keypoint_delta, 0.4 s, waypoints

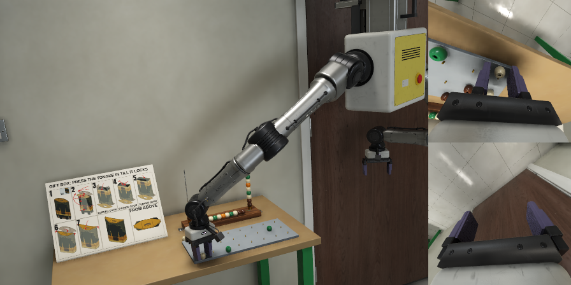R 692 653 1823, 0 100 0, -99 0 14, 94. L -106 713 1308, 0 100 0, -86 0 -52, 34. Base. Camera 1503, -2 24 97, 100 9 0

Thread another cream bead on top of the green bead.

R500500500 L500504501516501508485501489 B500500500
